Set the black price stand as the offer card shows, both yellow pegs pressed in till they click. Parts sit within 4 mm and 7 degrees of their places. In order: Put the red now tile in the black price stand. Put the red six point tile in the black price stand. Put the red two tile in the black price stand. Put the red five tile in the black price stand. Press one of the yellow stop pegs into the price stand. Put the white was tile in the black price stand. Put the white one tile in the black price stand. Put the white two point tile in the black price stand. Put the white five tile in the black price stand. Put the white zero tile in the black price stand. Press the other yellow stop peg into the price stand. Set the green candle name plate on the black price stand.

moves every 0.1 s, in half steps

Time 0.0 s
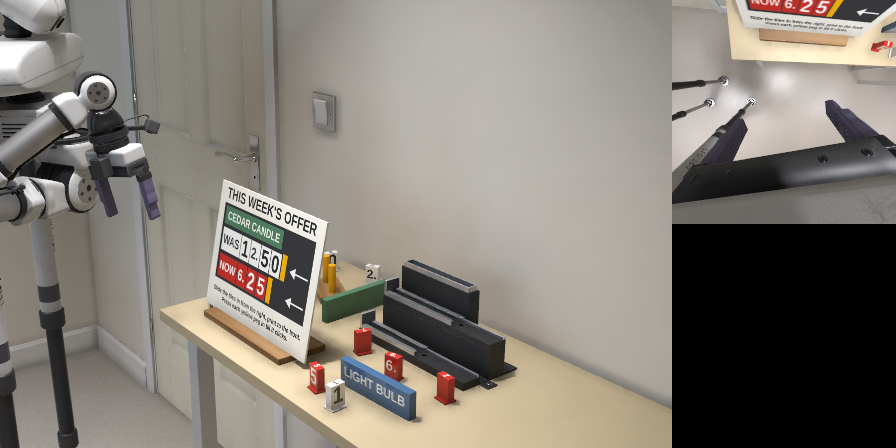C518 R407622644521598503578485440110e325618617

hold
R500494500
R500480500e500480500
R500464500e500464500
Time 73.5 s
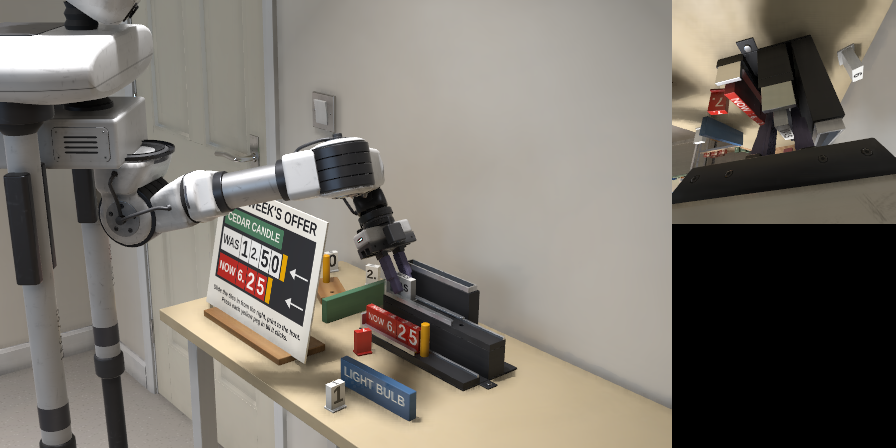C518 R532664658536581454579500561021e502589600

hold
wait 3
R500478500
R500456498500498500521
R496440485502496502500
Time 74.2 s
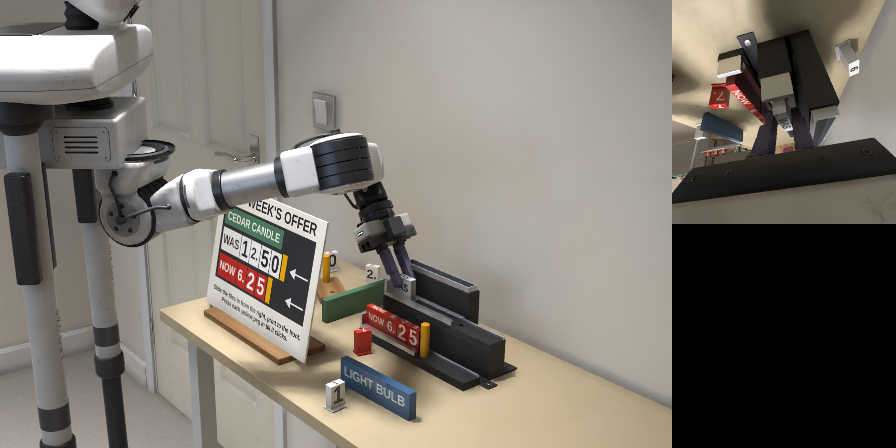C518 R532660658536581454579500562021e501586599

R494438471503494505500
R490456458511486510500
R486478454516478514500
R488492458518474519500
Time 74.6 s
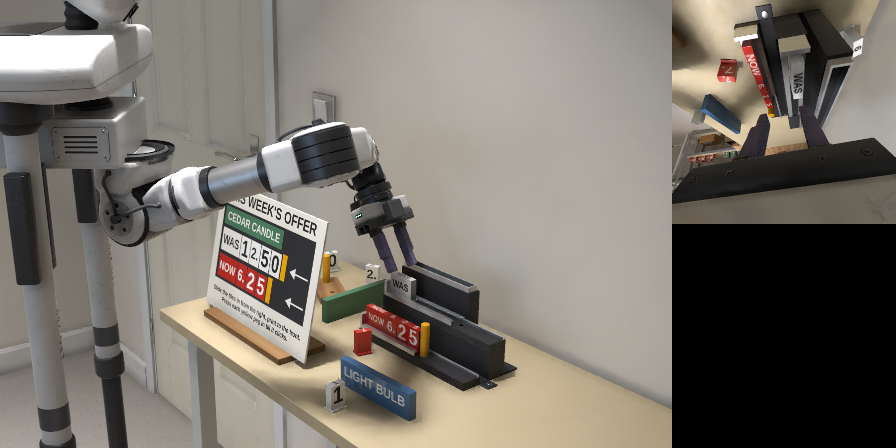C518 R529650650535586464572500570042e494580584

R489496464517472521500
R488498466517472521500
R486498466515472520500
R486500466513472522500
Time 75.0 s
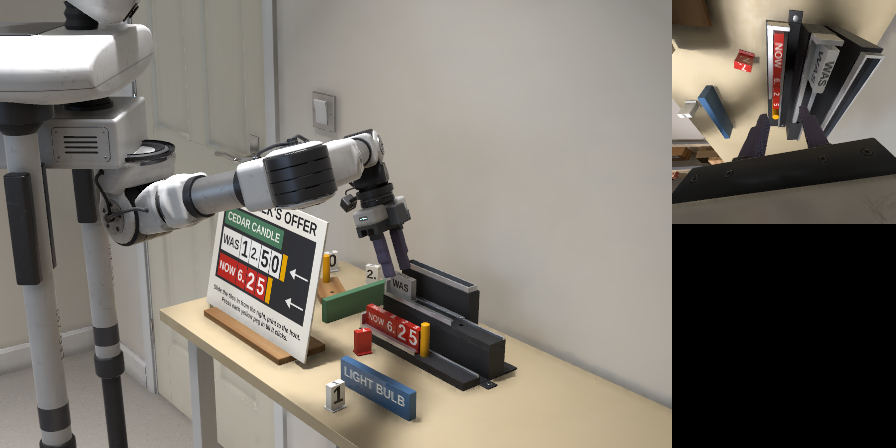C518 R527649642527595482555500584042e485584566

R486500466513474522500
R485500464513474524500
R483502463511472524500
R485502464509472523500
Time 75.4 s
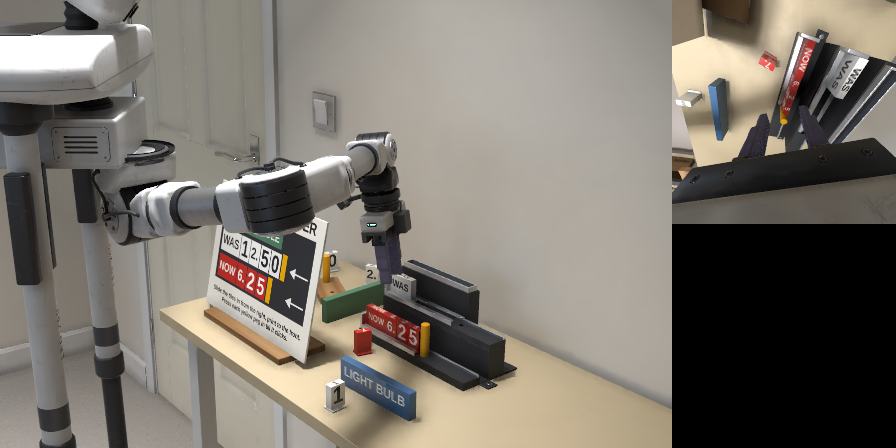C518 R523649634513599496536500593042e478590555

R485502464507472525500
R483504463507474525500
R481504461505474525500
R483504461502472527500
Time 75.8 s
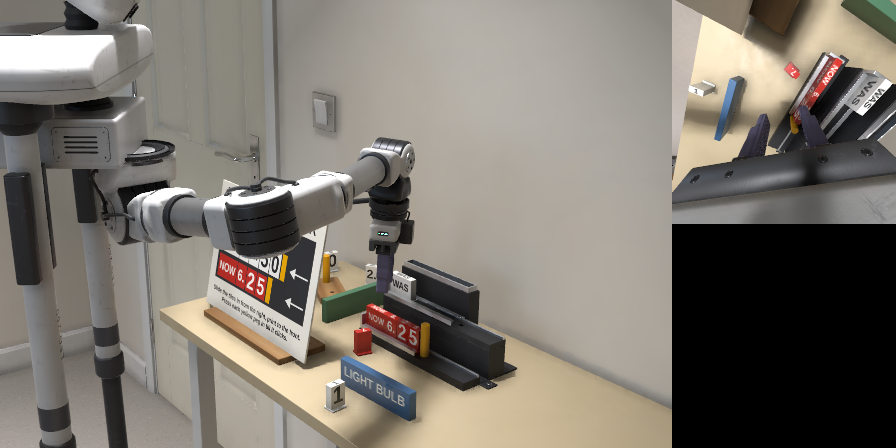C518 R520650626494600501516500599042e474595549

R483504461502472527500
R483506461502472527500
R481506461500472526500e498482502
R481508461496472526500e497452508
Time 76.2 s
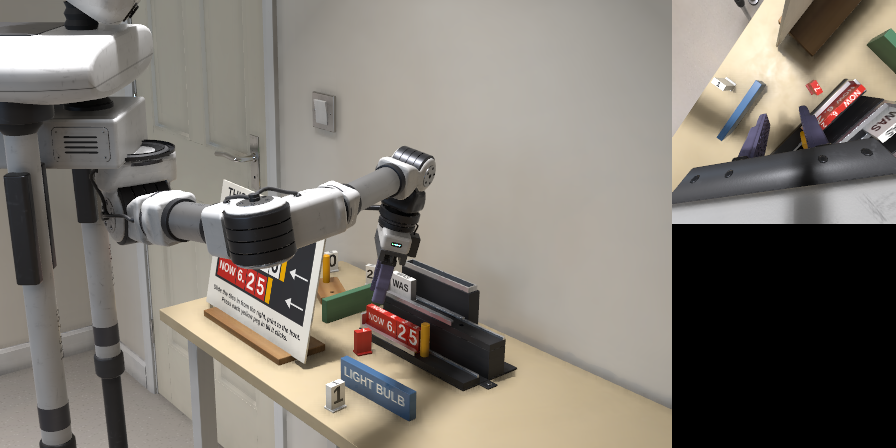C518 R516651617474597499494499600042e473596548

R483508459496474526500e501460510
R483510459496474526500e507480511
R483510459494472525500e510476515
R483512459493472525500e512484516
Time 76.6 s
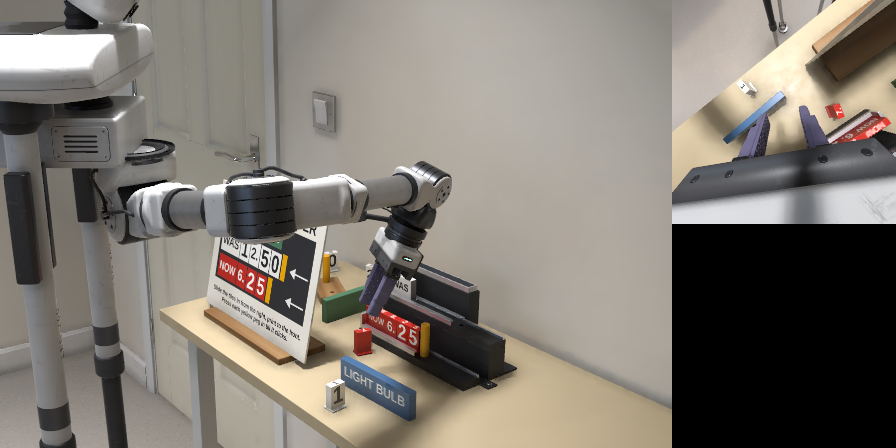C518 R512653608457590489474499597042e474590551

R483514459491472523500e514498514
R485516462489472523500e516498516
R485518462489472523500e519482525
R485520464489472523500e521488525
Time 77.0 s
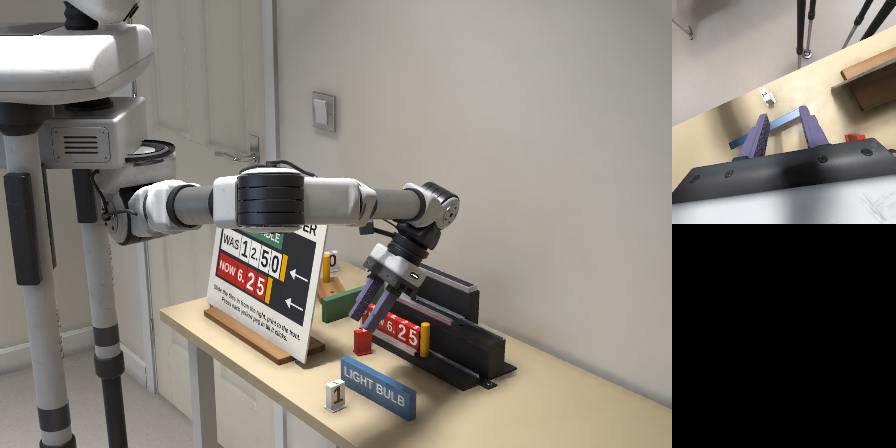C518 R508657600446580472454500589042e477588555

R486522466487474522500e521500521
R485530466485474520500e523494527
R485536464485474518500e523496527
R486540472488480515500e518510517
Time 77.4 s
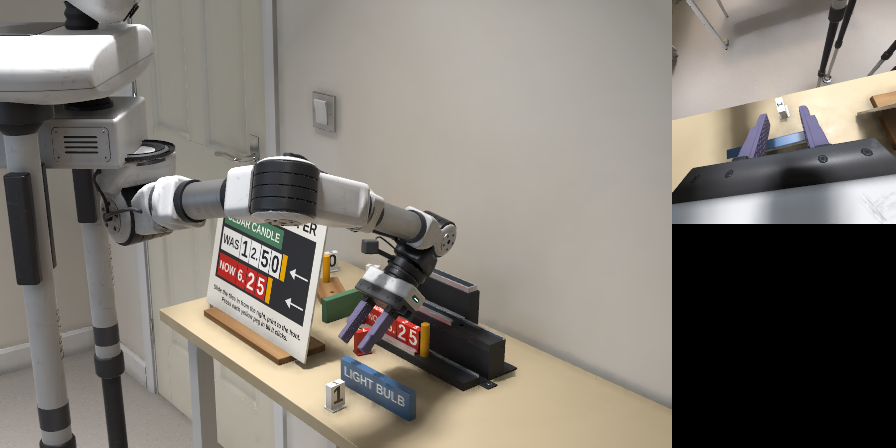C518 R505663592442567453437500578042e482587560

R489540480493488507500
R493526489
R496508497500498500500
hold
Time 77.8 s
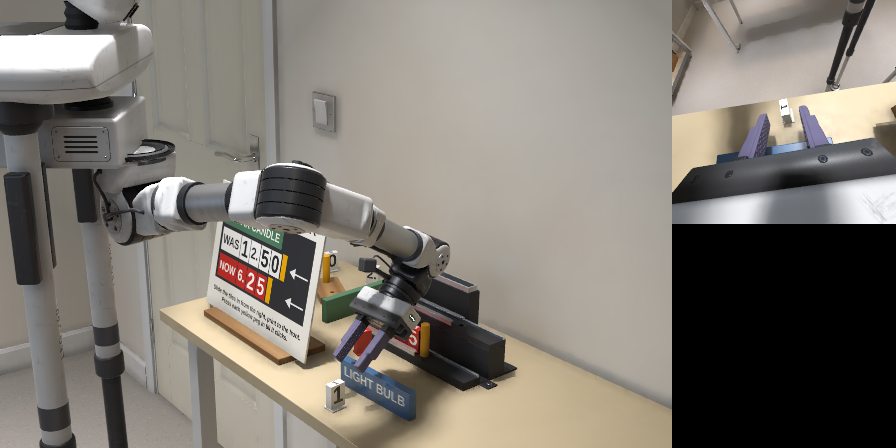C518 R503669589442563448433500574042e483590561

hold
R491518491
R481536479
R477540477
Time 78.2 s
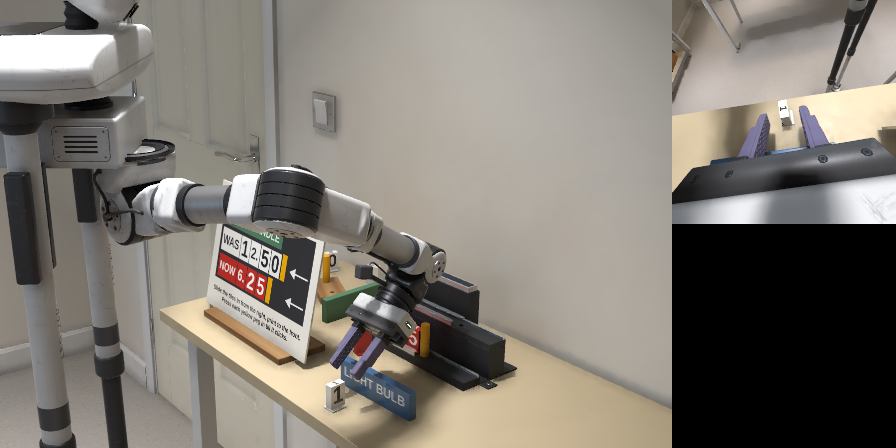C518 R501673587442563448433500574042e482592559

R480534481
R487524488
R495516493
hold
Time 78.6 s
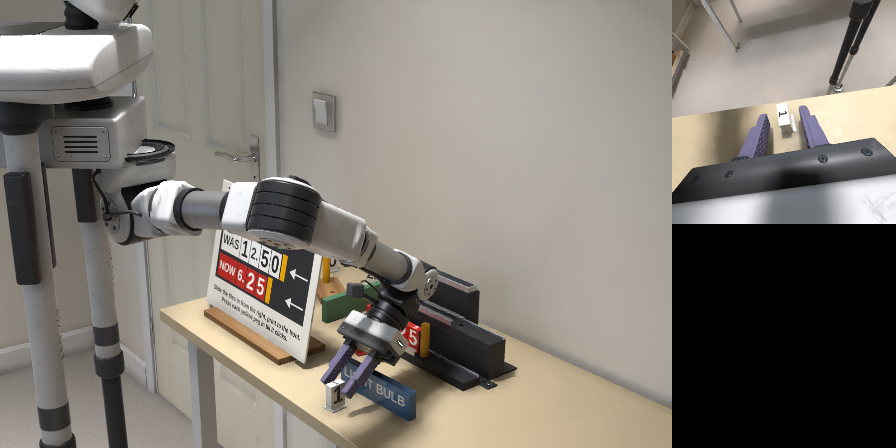C518 R498678584442563448433500574042e481594557

hold
R500500500500500500460
R500500500500500500460
R500500500500500500460
hold
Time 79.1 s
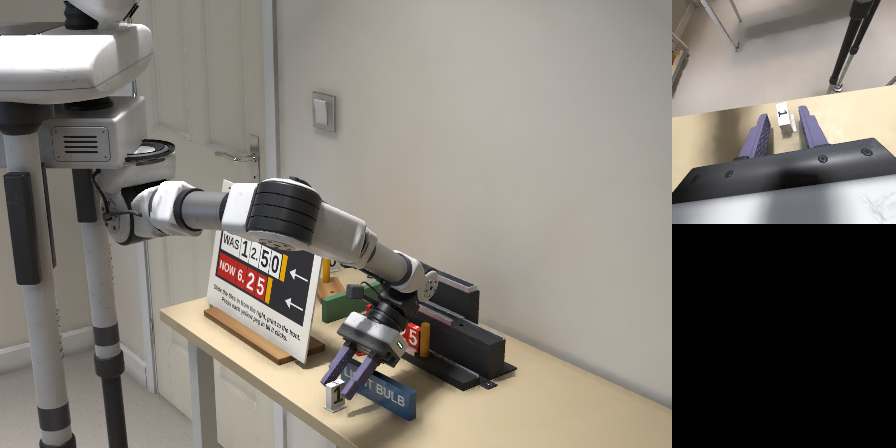C518 R498679584442563448433500574034e481594557

hold
R500500500500500500474
hold
hold
R500496500
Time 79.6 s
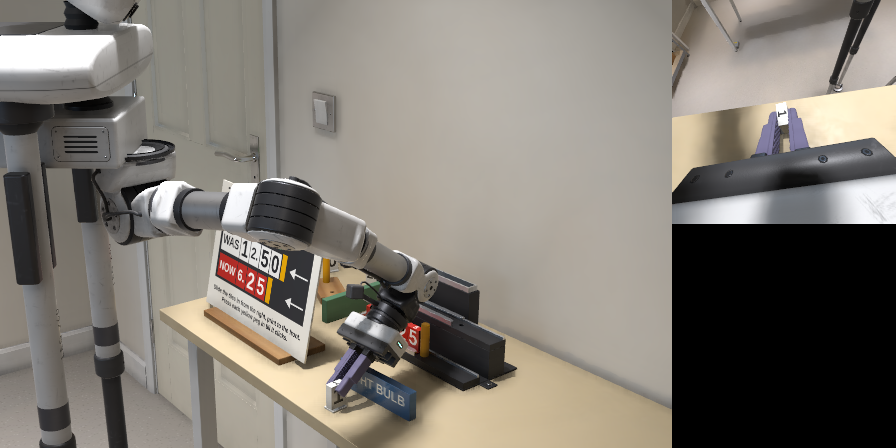C518 R498679584442563448433500574013e481594557

R500478500
R502458502500502500500
R507442507500512500500
R513434512500522502500
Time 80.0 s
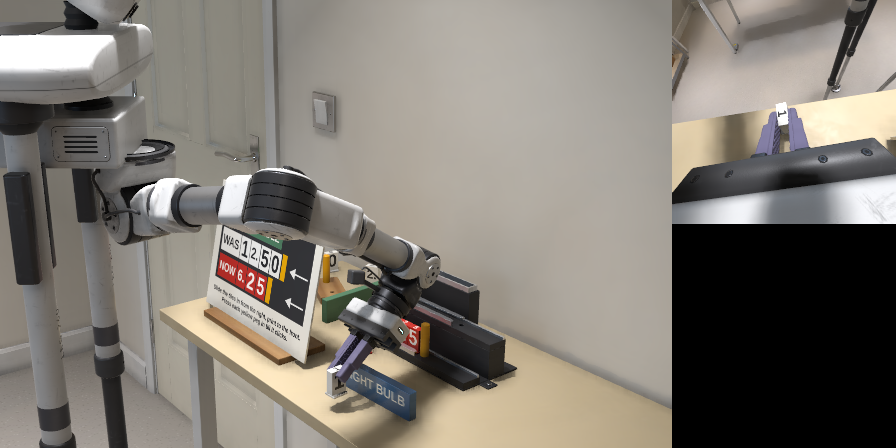C518 R499671585441563450436500577013e479590556

R520440515500530502500
R526452520500534500500
R531464522500536500500
R535470525500536502500e514498516
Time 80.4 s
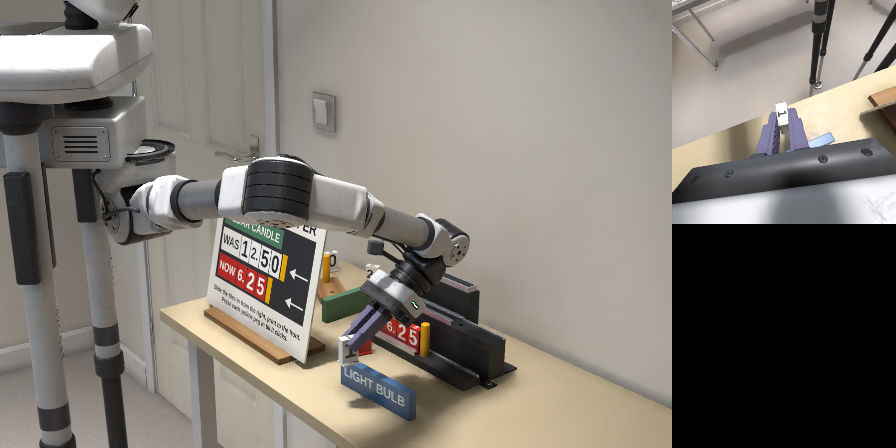C518 R505659589430563467457500590013e480587558

R537476527500536502500e516500518
R539478527498536500500
R541482528498536500500
R543486528500536500500e518508519
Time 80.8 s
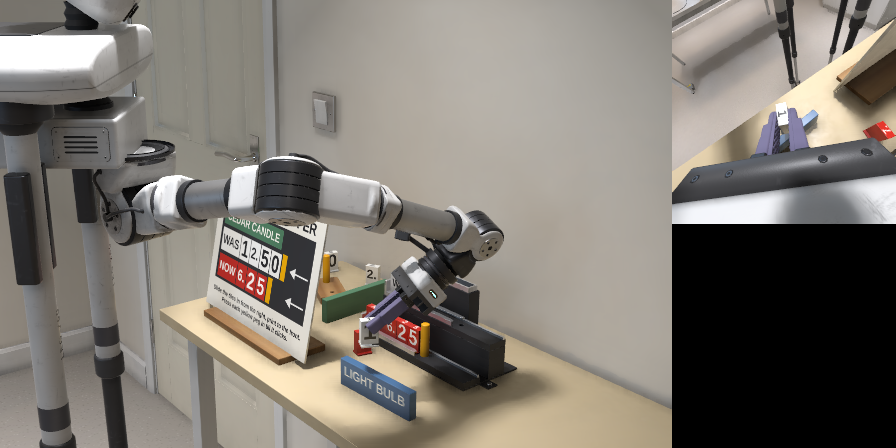C518 R513654595423563487483500599013e483588562

R544490530500536500500e519508521
R546490531500536500500e518512519
R546492531500536500500e516514516
R546496531500536500500e516516516
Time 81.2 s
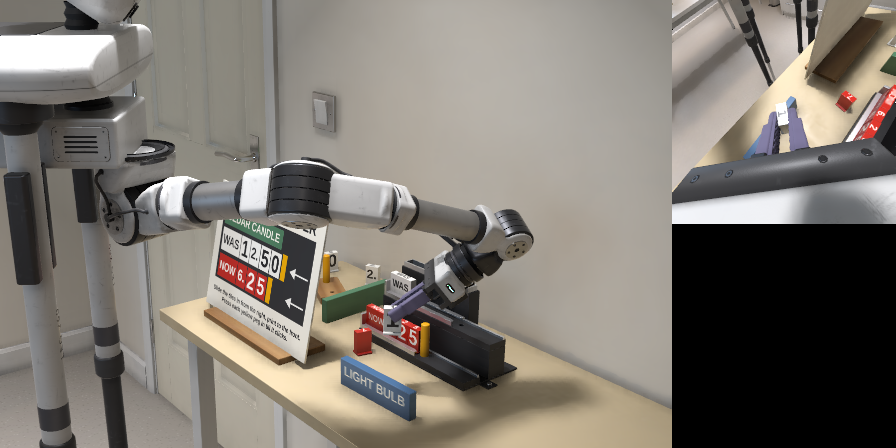C518 R523652602422563508511500599013e487590566

R546498531500536500500
R548500531500536500500
R548500531500536500500
R548502531500536498500
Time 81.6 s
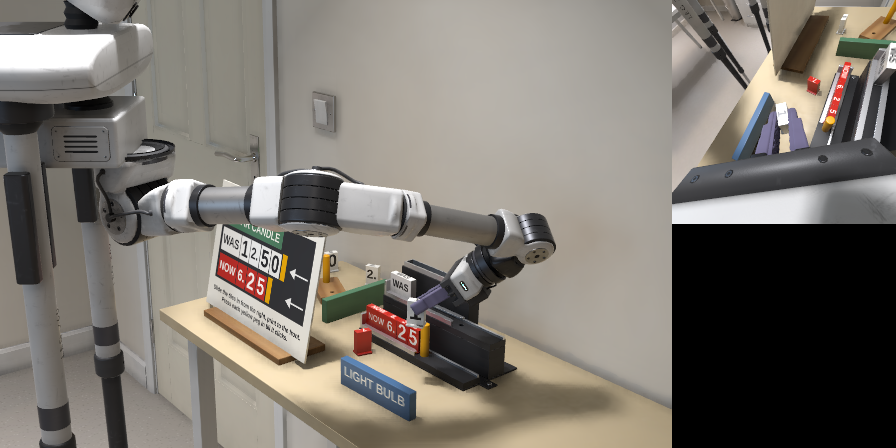C518 R534652608427562529537500593013e491595570

R548504531500536498500
R548504531500538500500
R550506531500538500500
R550508531500536500500e508510513
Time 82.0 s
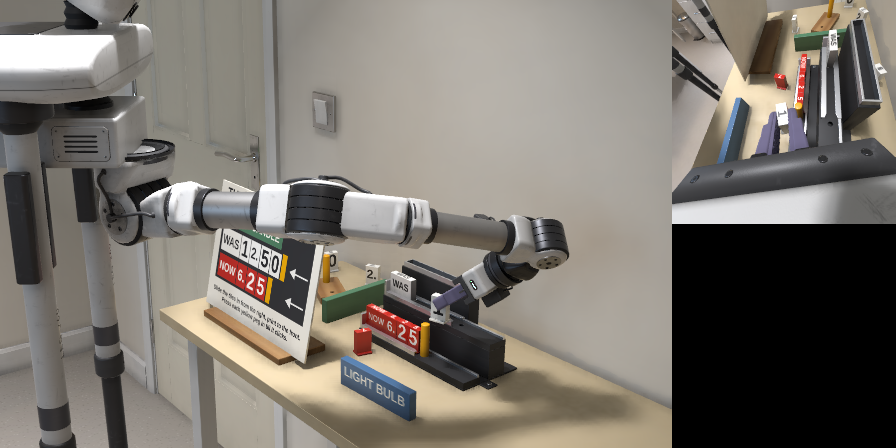C518 R545653615439563548562500579013e493599572

R554510534500534500500
R556514534498532500500
R548522533500524500500
R535524527500514498500
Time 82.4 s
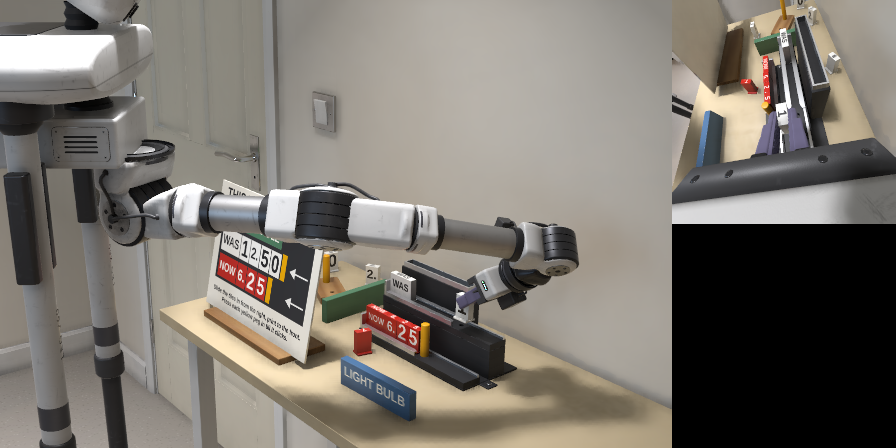C518 R555655622450563560577501564013e496603577

R518514515
R503504505
hold
hold
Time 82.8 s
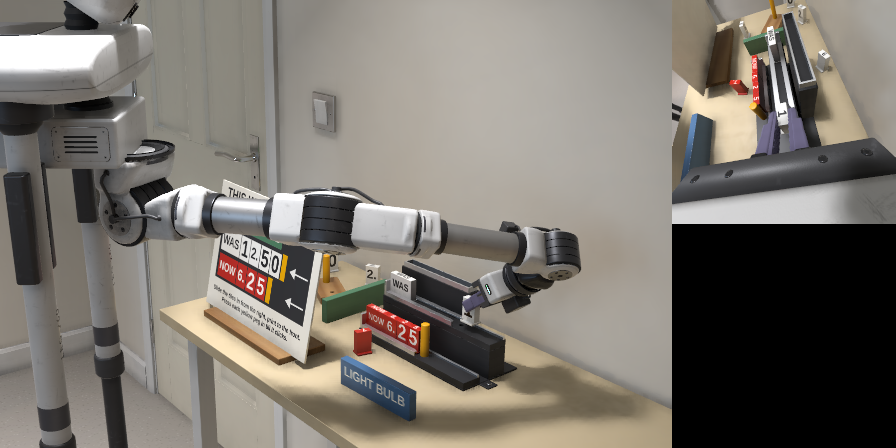C518 R558658624453563562579500561013e497605579

R497510504
R493520507500500498500
R491520509
R491512509
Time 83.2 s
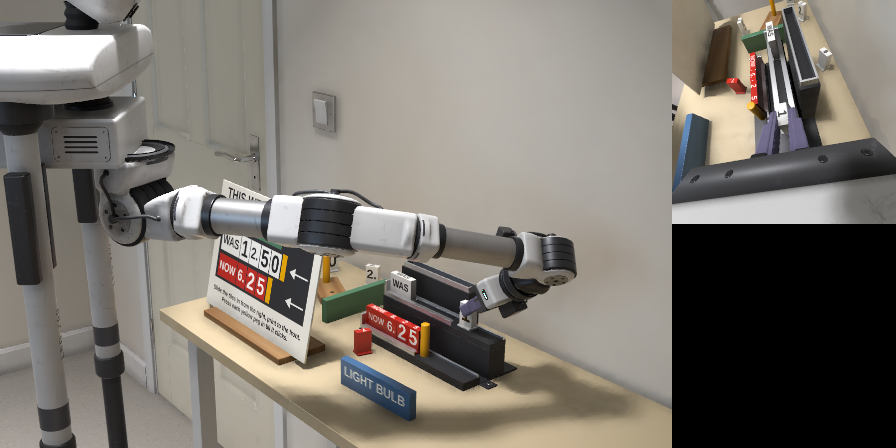C518 R557661626453563562579499561013e497605577

R490506513
R488504516
R485504522
R480504530
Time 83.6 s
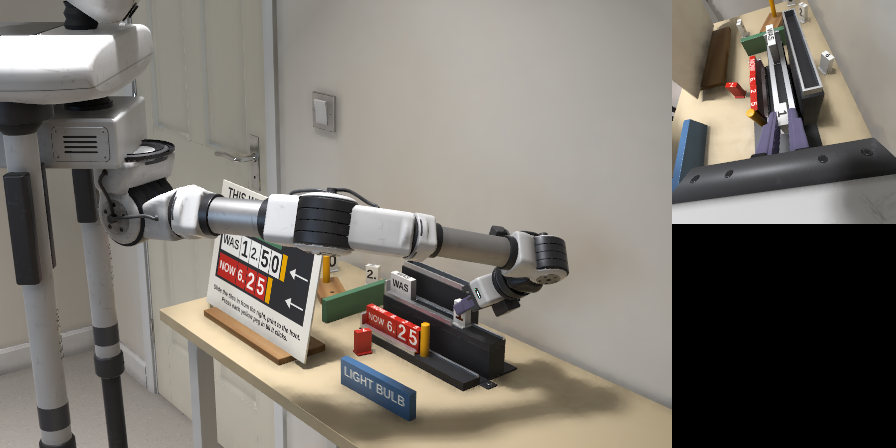C518 R554661629453563562579499561013e495604575

R470504540e490480485
R461504551e486474482
R451504564e486476482
R446504569e490478486
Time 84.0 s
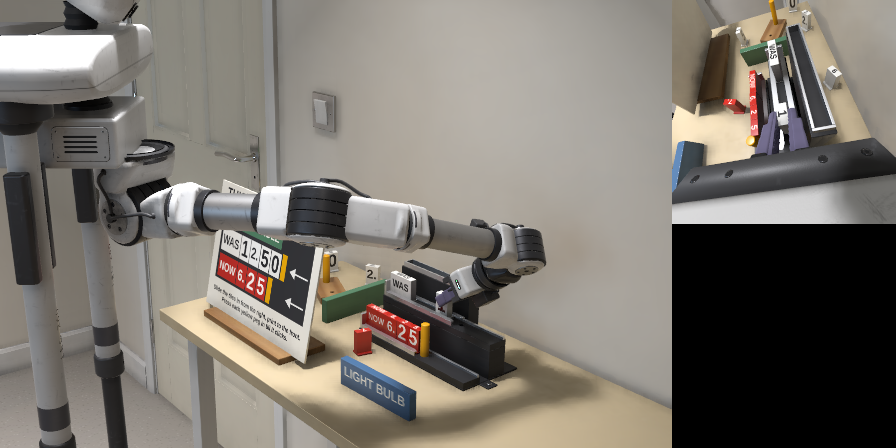C518 R548661638454563562579499561013e493599572

R456504559
R468504540
R480504526
R485504518
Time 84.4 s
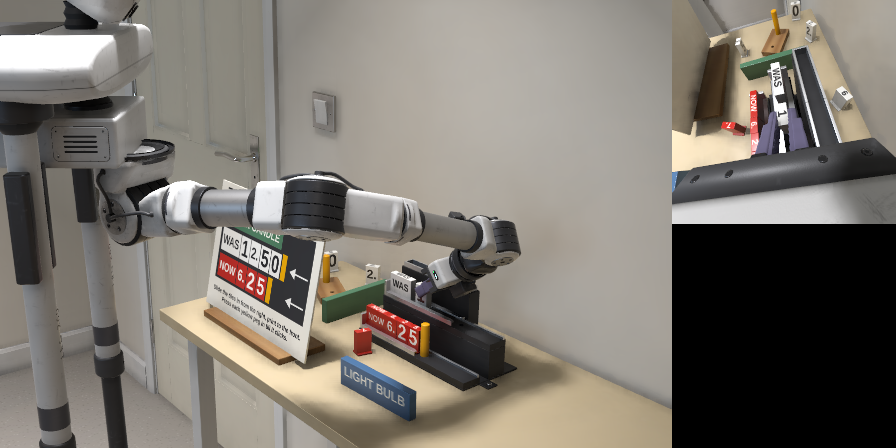C518 R539661649453563562579499561013e492596570

R488506513
R490506511500500500510
R495506507498500500508
hold
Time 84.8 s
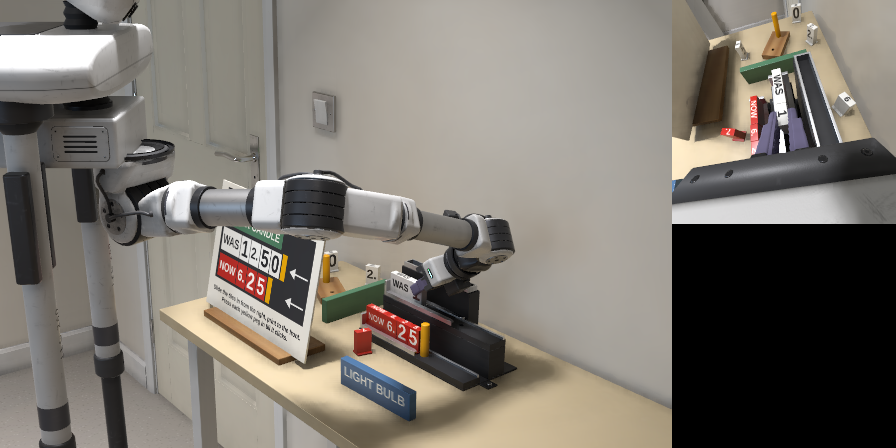C518 R537661652454563562579499561013e491596570

hold
R500500500
hold
hold
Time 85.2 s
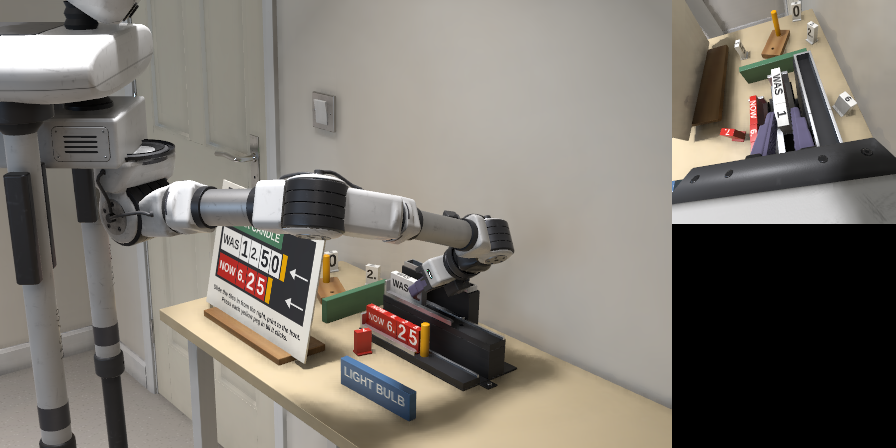C518 R537662652454564561579499561021e492596570

hold
hold
hold
R500480500
R500456500500500500521
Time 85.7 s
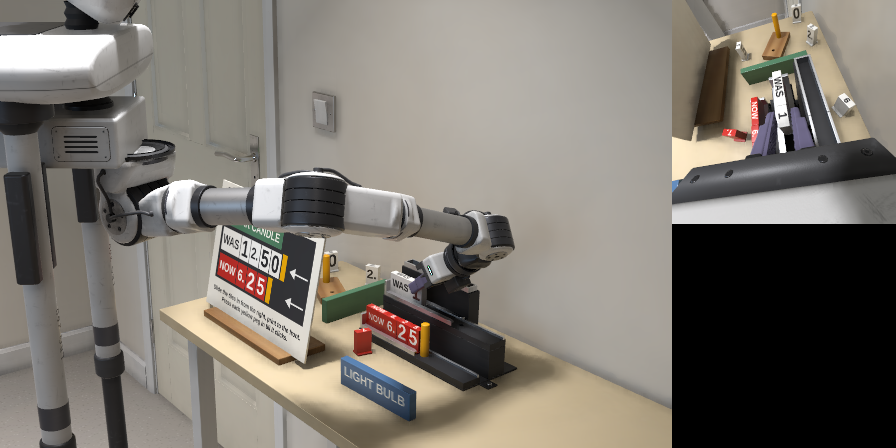C518 R537659652454564561579499561021e491595570

R497434506e492462501
R494424517e491456505
R486432546e498460516
R474448575e505468525
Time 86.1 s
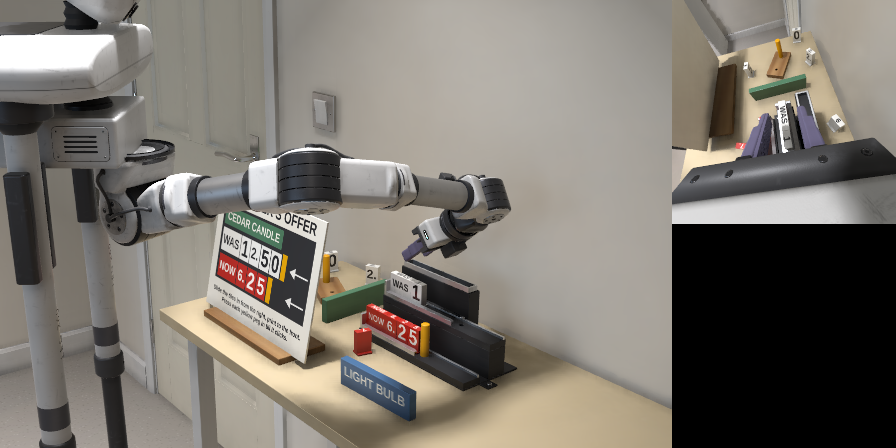C518 R535644659454564561579499561042e490586571

R467476592e512480532
R467498596500500500500e517488539
R470514589493498495500e520486547
R473522577484494488500e520492547
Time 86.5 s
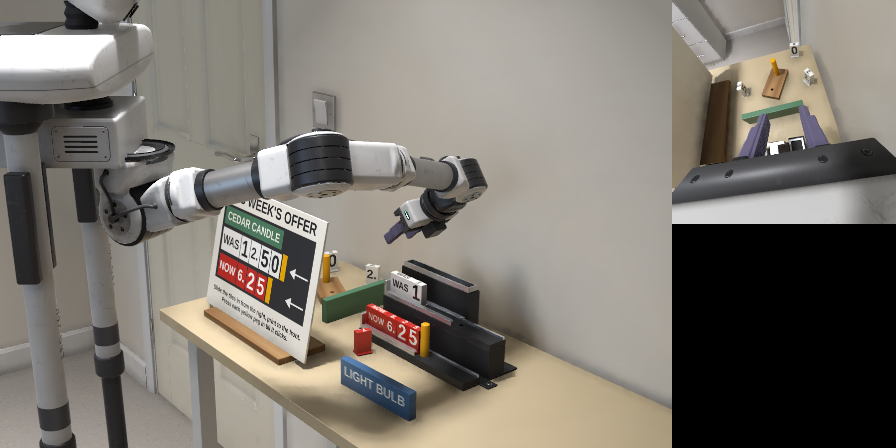C518 R528644679454568558578500562042e493582580

R480522558478492481500e516490547
R487520539475490478500e512490542
R492518531473490476500e511490540
R492520531473490474500e512494542
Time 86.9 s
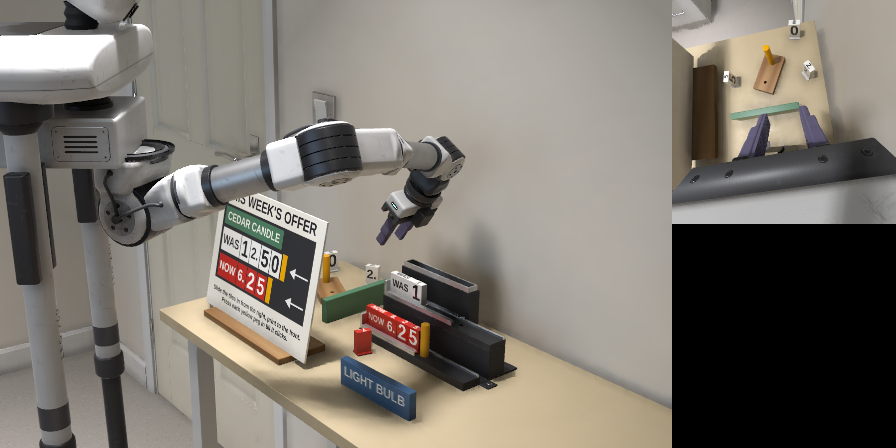C518 R525649688464584540574499568042e496581590

R492520531473490474500e512498544
R492520529473490474500e514502546
R494520529475490474500e514504548
R494520529475488474500e513508550
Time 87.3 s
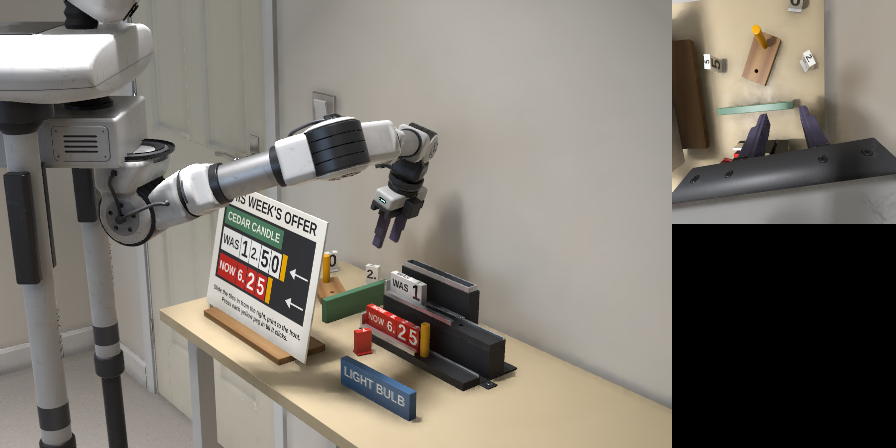C518 R523653695478595520568500574042e499581600

R494520529476488472500e509502554
R494518531477490473500e508502560
R494518529477490473500e506502559
R496518530478490471500e506506561
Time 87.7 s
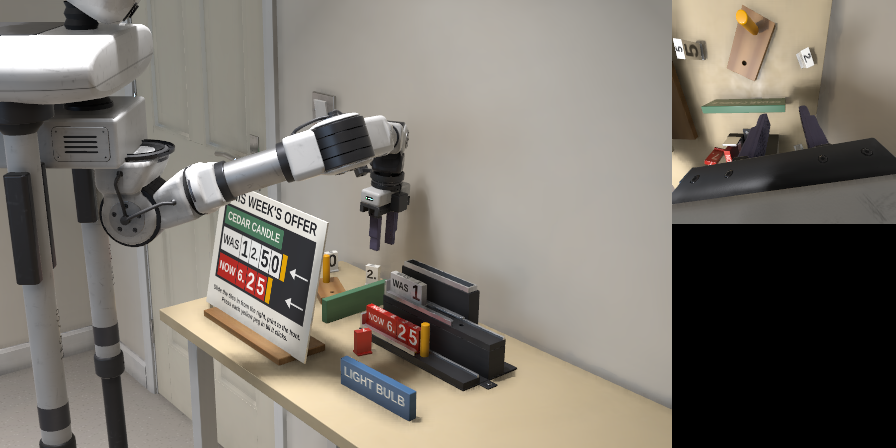C518 R522657701498600502561500579042e501582612

R496518530478490471500e504508563
R496518532478490471500e497500566
R496518530480490471500
R496518530480488469500e493502568
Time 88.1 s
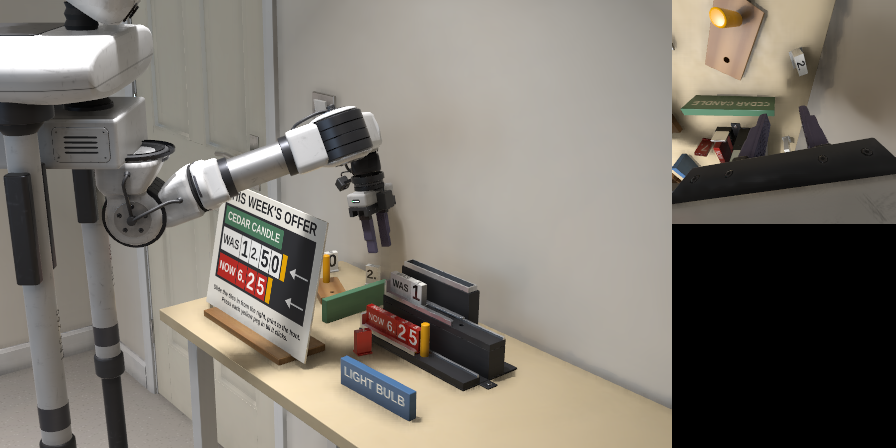C518 R521661708520597487555500584042e501582626

R496518530480488469500e495516566
R496520532482490469500e491514567
R497522534482490469500
R495522534482490469500
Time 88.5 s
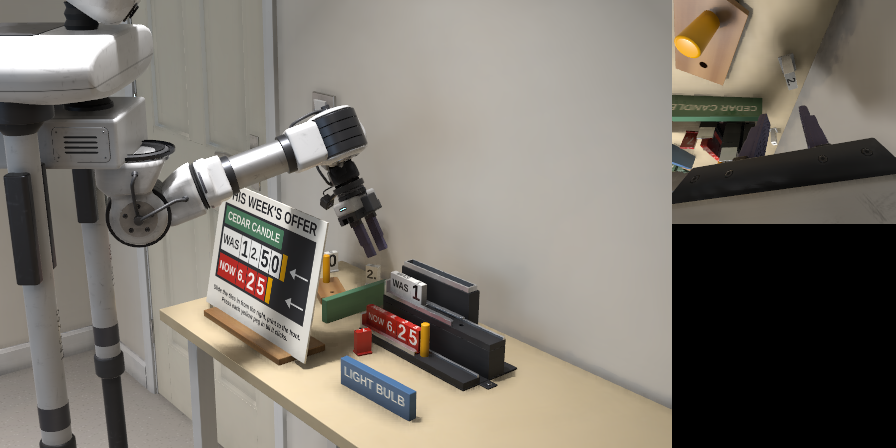C518 R520666715544587476548500588042e498585642

R496526532487492476500
R496530530492494485500
R498520518
hold
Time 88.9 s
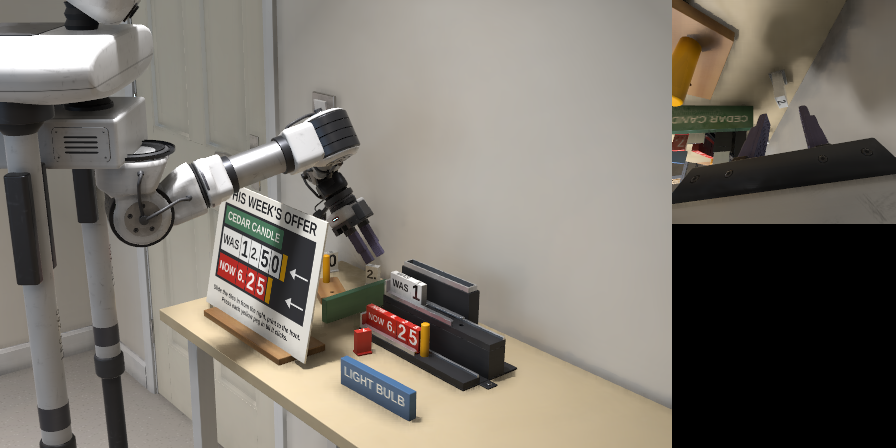C518 R519670720553581473545500589042e495588653

hold
R506520497
R513540496
R513544494
